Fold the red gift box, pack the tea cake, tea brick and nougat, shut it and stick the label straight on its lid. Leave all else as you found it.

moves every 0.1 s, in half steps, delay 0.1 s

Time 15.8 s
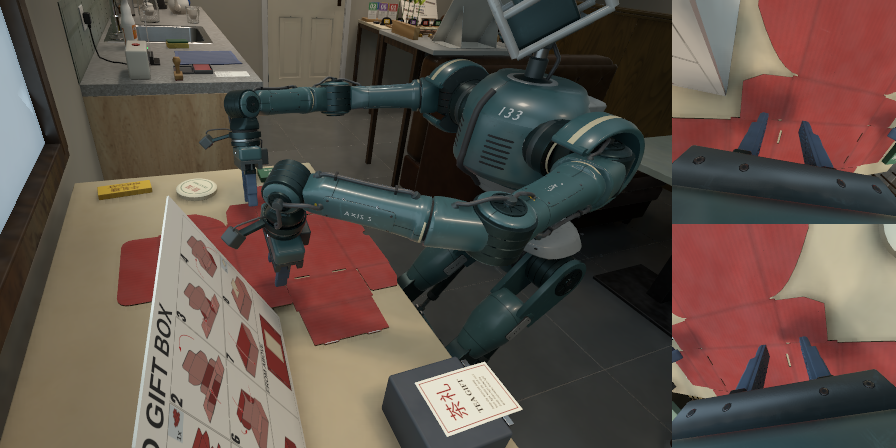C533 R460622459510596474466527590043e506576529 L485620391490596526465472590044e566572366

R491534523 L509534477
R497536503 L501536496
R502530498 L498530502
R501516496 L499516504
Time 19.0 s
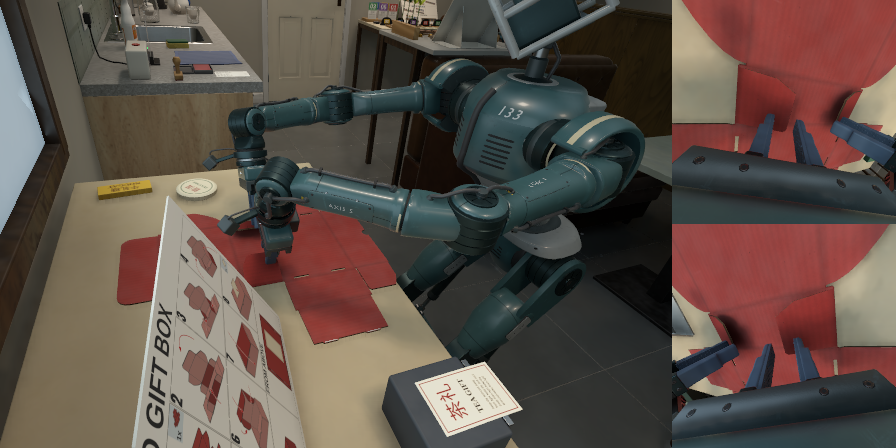C533 R469626436514593465467537587028e506579515 L477625414487593535467463587028e557575378

R500512502 L500510498
hold
hold
R521506502 L520506498
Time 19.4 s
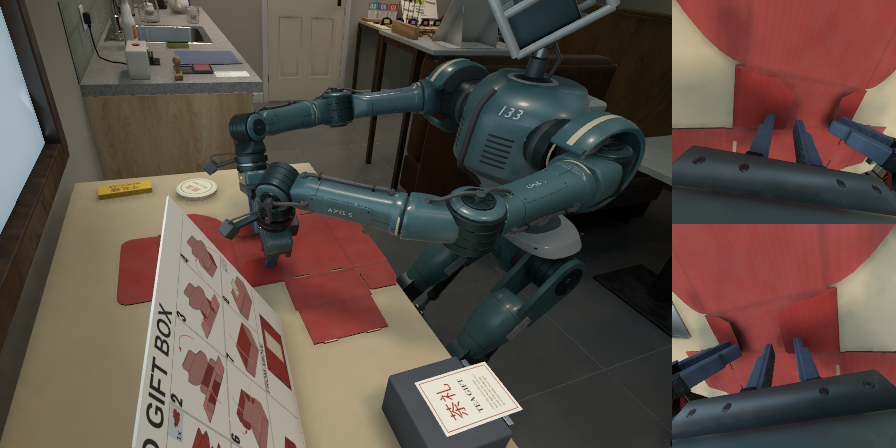C533 R469628436513593465466537586027e507581515 L476626415486593535467462587027e557576378

R541506501 L541506499
R551506501 L551506499
R548506502 L549506499
R529506502 L531506499
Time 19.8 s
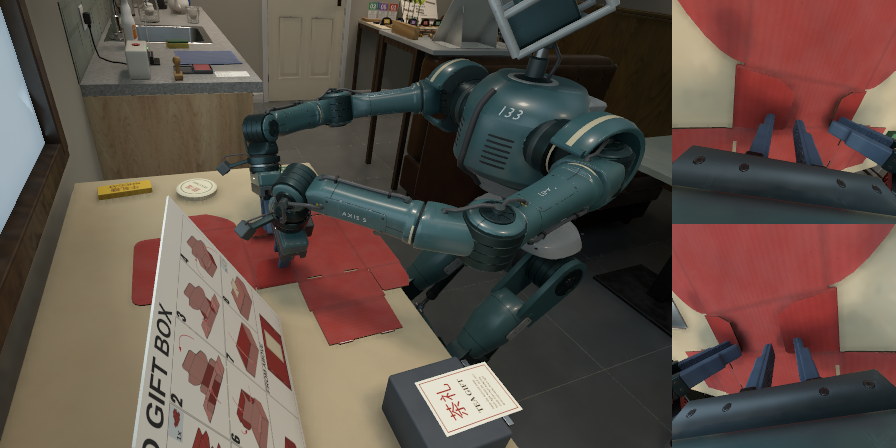C533 R478628436513593465466537586028e507583521 L485626415486593535467463587027e564577369

R513506501 L512506499
hold
hold
B496499500
B484497500
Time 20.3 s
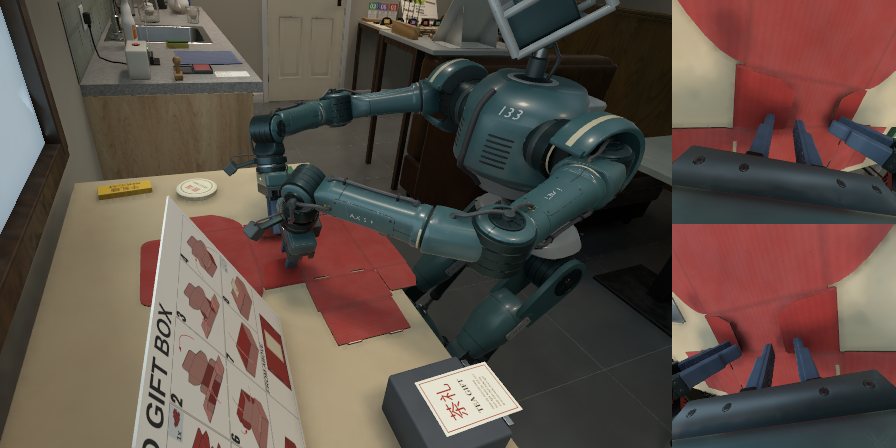C533 R479628436513593465466537586028e507583522 L487626415486593535467462587027e565577368

L504506501 B469494501
B459492501
B460492501
B471494500
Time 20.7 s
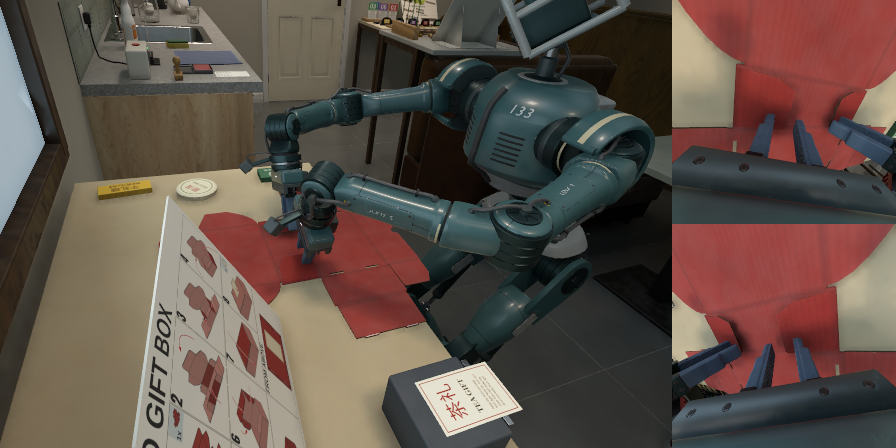C533 R489628441513593465466537586028e516583528 L496626420486593535467463587028e574577374

hold
L498506498502500498500
hold
hold
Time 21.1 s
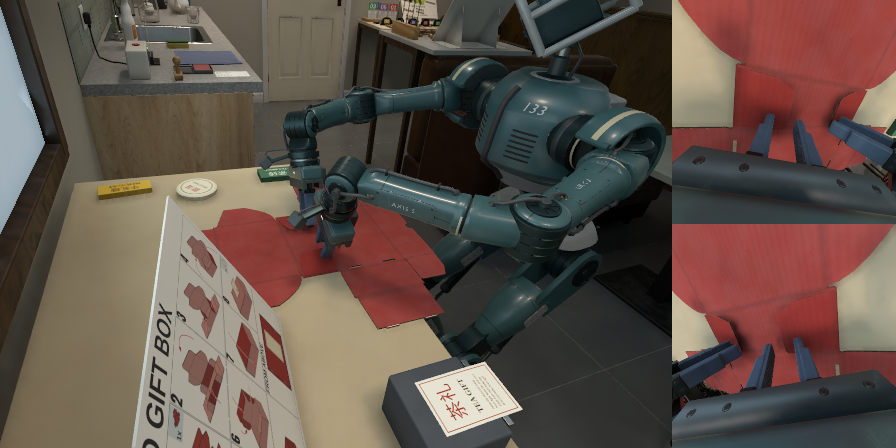C533 R496628446513593465466537586028e523583532 L503626425486593535467463587028e581577378

hold
hold
R492460518498500498500 L502458483504500501500
R486420540491500496500 L511418467509500504500
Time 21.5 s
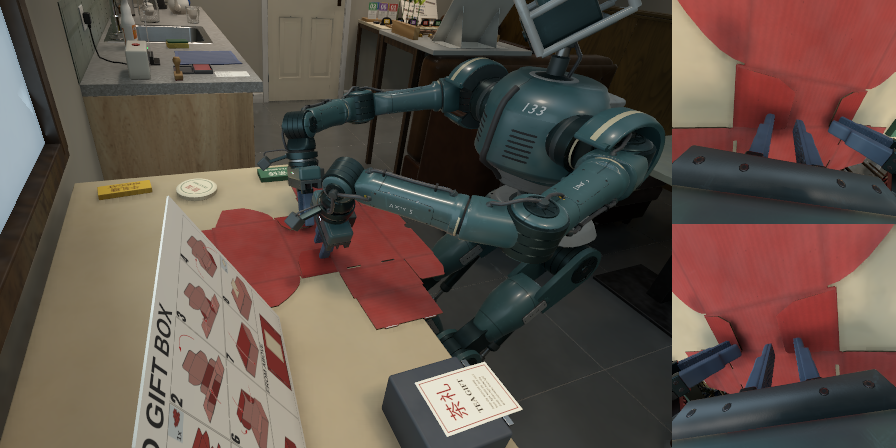C533 R495628446513593465466537586028e522583532 L503626424487593535467463586028e580577378

R493408559478502495500 L533408456519498510500
R508432572469502490500 L556434455530496514500
R526462582465504489500 L577464458534496515500
R548484586465506491500e545530638 L594486469532494515500e625526425
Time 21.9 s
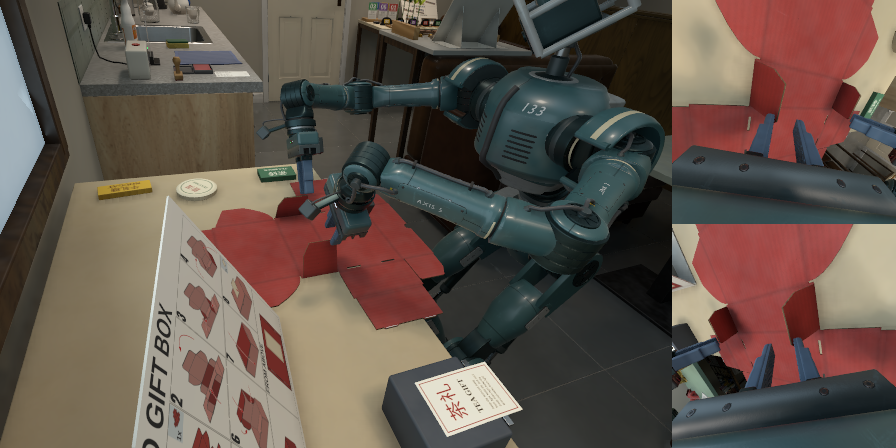C533 R495611459518585450470553579028e525583553 L512609415479584549469446578028e597577363

R561500589465506491500e562528640 L602500477533492517500e638526437
R564508586465506491500e577524635 L604508481533492517500e645524451
R565518582463508490500e592514627 L603516483534492517500
R568524577459508491500 L602522490537492518500
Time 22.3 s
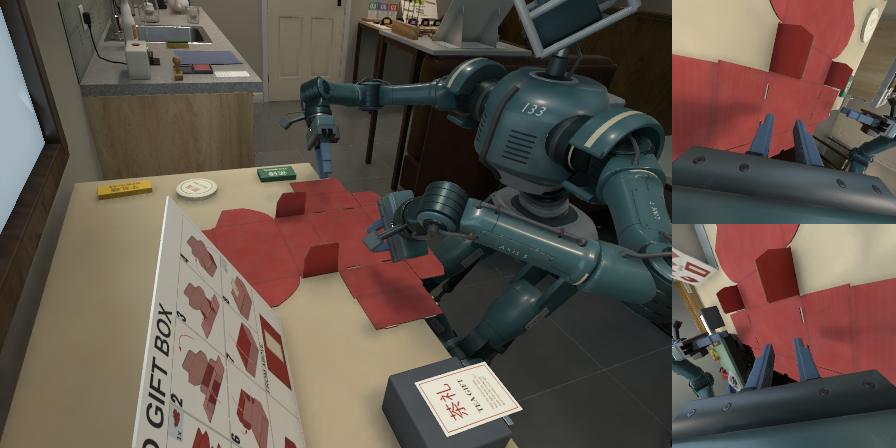C533 R507611478519567429478574564028e540588582 L533610410466567566473426562028e628582352

R571530570457508489500 L602530496540492522500
R567534561457510489500 L592536500540492522503
R544526539470508492500 L559526499528494514500
R521516520485504497500 L529514500514496507500
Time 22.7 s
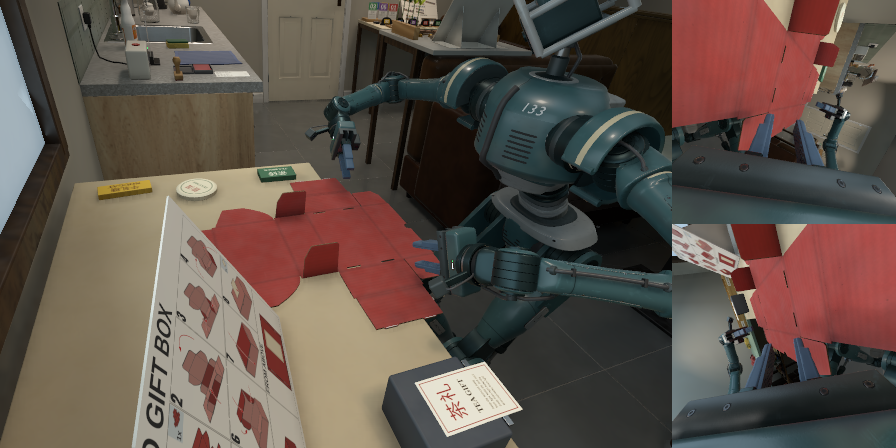C533 R521616491518543412487590542028e557584598 L552615409454543578481410539031e650580352

R510510508491500498500 L513508501507498505500
R510510506493500497500 L513508501507500503500
R510508508493500497500 L513508501507500503500
R510508508493502497500 L513508501507498503500
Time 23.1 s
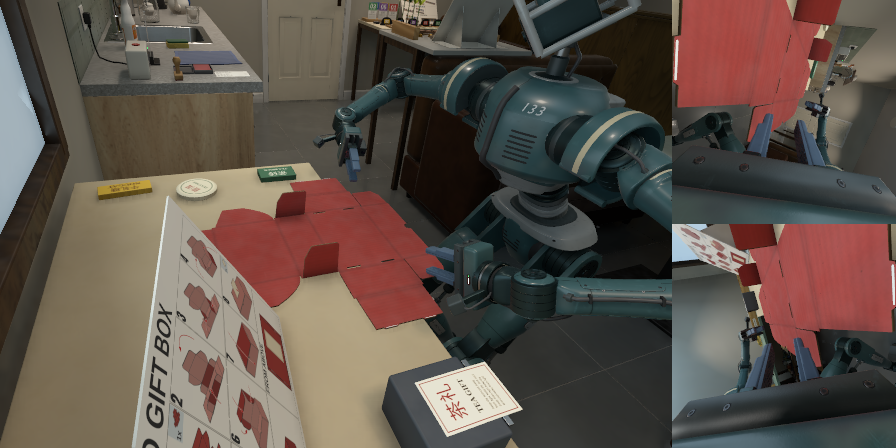C533 R524619494517534408490594533028e562581602 L557618409450534580485406531031e656579352

R510508508493502497500 L513506501507498503500
R510508508494502499500 L513506501507498503500
R510506508492500500500 L513508501507498505500
R510506508491500498500 L513508501505498505500
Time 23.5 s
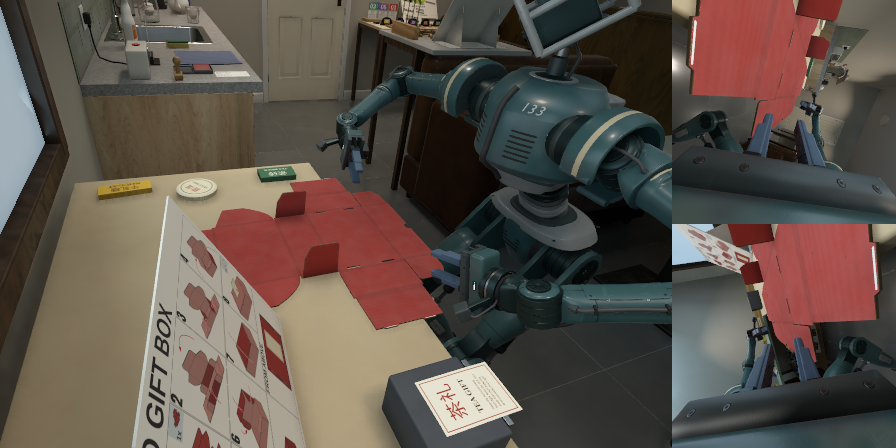C533 R526621496516529406492596528028e563580603 L559619410448529581487404525031e658578353

R510508506493502497500 L511508502505500503500
R510508506493502497500 L511506506507500503500e510518506
R510508508494502499500e511508504 L511508504507500505500e516526509
R512510508491502498500e517520504 L515512501509498504500e523530511
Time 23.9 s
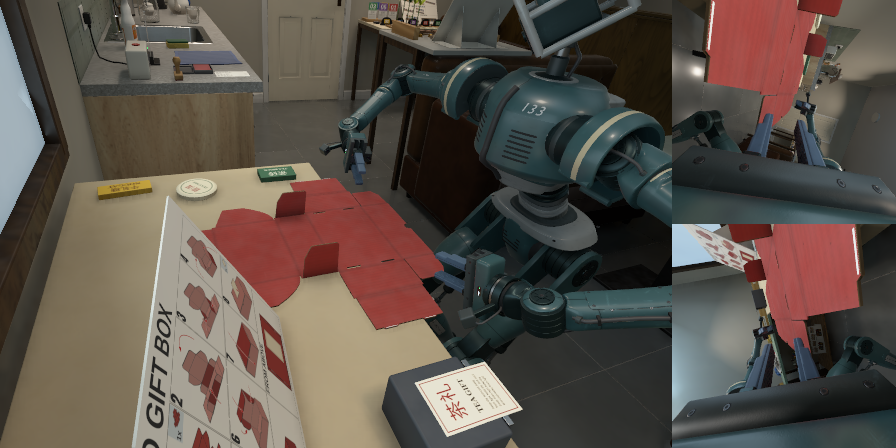C533 R529622497516523404494597523028e565580604 L562620410447524582489403521031e660580354

R517520504485502497500e525546503 L517520502514496507500e527546519
R517530502478504495500e534568498 L518530508519494510500e531566528
R519538504476506493500e541576493 L517536513521494512500e530574534
R521536503476506493500e547576490 L517536513521494512500e527574539
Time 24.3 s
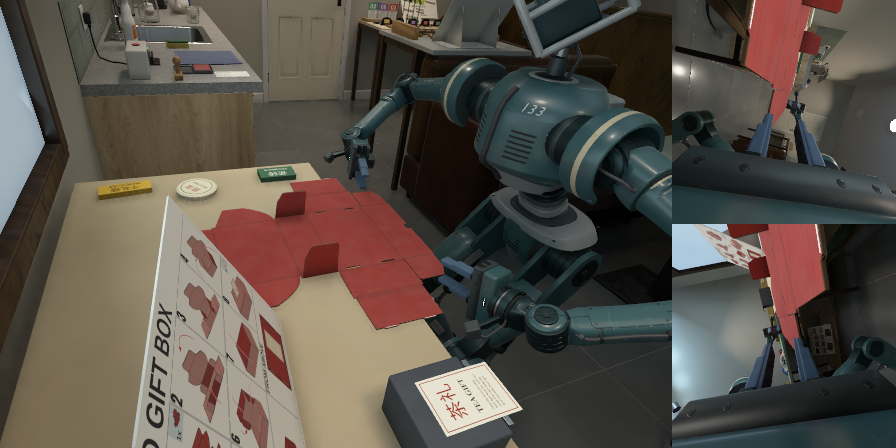C533 R532627498513511401497599510028e572592603 L565625411443511582495401510031e666592359

R517528502483504496500 L514528509516496509500e521556532
R508514500491502498500 L507514505
hold
R500500500500500500500 L500500502502500500500
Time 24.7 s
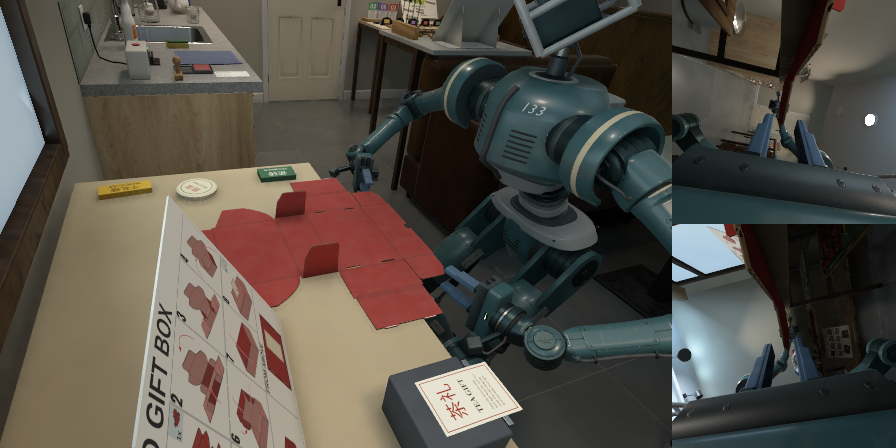C533 R535631499511500401500600500028e577600602 L567630412441500581500400501031e669600363

hold
R500500500500500500495 L500500500500500500492
R501500487 L492500510
R505500466500500500489e505534485 L479500527500500500486e490532512
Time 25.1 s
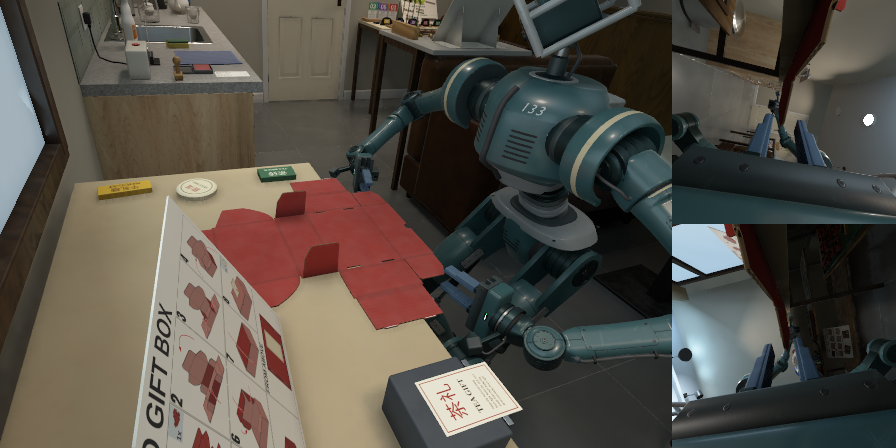C533 R535631499511500401500600500027e577600602 L567630413441500581500400500030e669600363

R506500452e507548476 L470498539e488546521
R505500448500500500484e504548472 L468498542500500500485e484548522
R503498460e502532479 L478498531e487532515
Re500514492 L491500514e493514508
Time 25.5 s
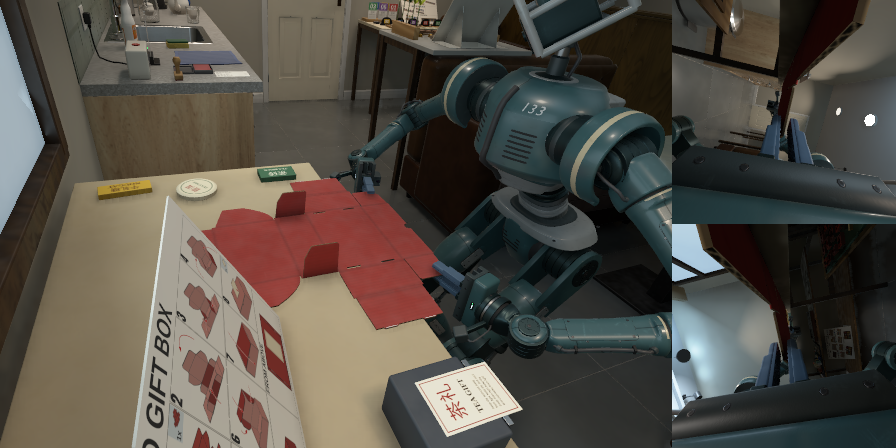C533 R536631490511500401500600500007e578608598 L562630420441500581500400500007e666608367

R503500495 Le498504502
hold
R503494495507500484500e498496502 L497492507507500484500e499494496
R503484493516500460500e493486508 L497482505516500460500e497484488
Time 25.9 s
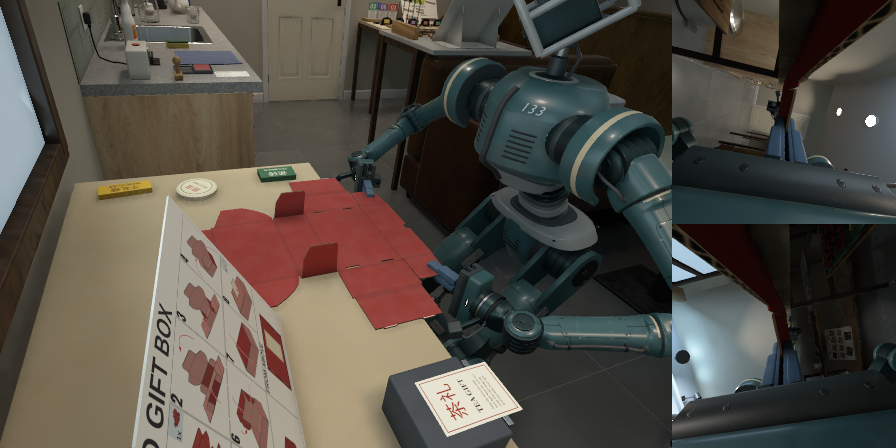C533 R535631488511500401501600500002e578609597 L561630421441500581499400500002e666609367

R501478494520500444500e488480509 L495476503522500444500e495478485
R498476492521500440500e483480506 L493476504523500439500e487470476
R494476491523500439500e470474505 L490476502525498439500e476458466
R493478489523500438500e458464503 L488478503525498437500
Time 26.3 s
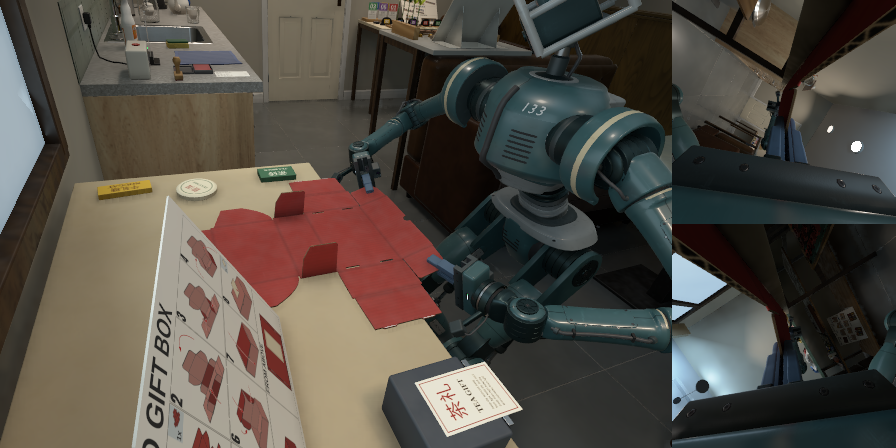C533 R534627488513511401539591515002e574604598 L560625420443511582461409485002e663603362

R492480490523500438500 L486480501525500437500
R489482488523500438500 L484482500525500437500
R487484489523500438500 L482486500525500437500
R485486489521500438500 L482488500525500437500
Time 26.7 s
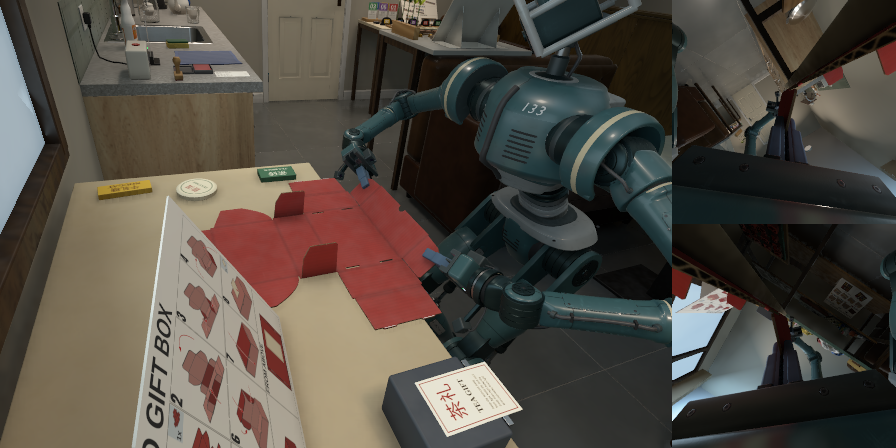C533 R531622487520521404573562529002e564597598 L557621419450520584427438471002e655596357

R485488487521500436500 L479492498525500437500
R483492487521498436500 L479494498525500437500
R482496485521498436500 L477498497525500437500
R480498486521500436500 L477502497525498437500
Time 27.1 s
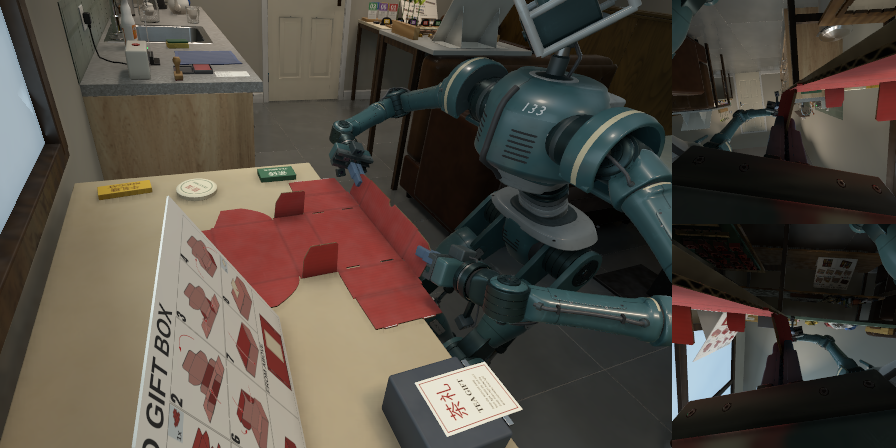C533 R527620485530527408592518536002e556598593 L552618418461525588408482465002e646597356

R482502485519500436500 L477506497523498438500
R483504487519502438500 L477508497523498438500
R483506487521506438500 L479510497523494436500
R485508487523512439500 L481512498519488436500
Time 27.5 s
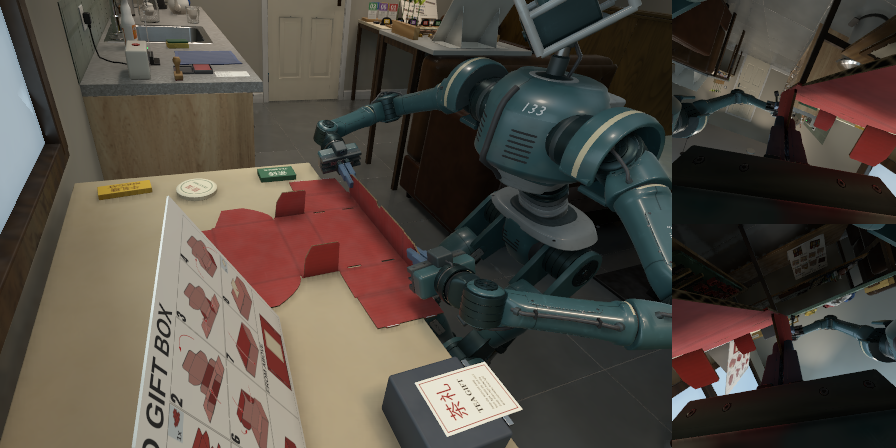C533 R522620483540527412591477535002e551599587 L548618416470525592409523465002e639598356

R487508489526516443500 L484512500513484438500
R490510490531520446500 L486512501510482436500
R490510490533520448500 L488514503506482435500
R492510490536520449500 L488514503504482436500
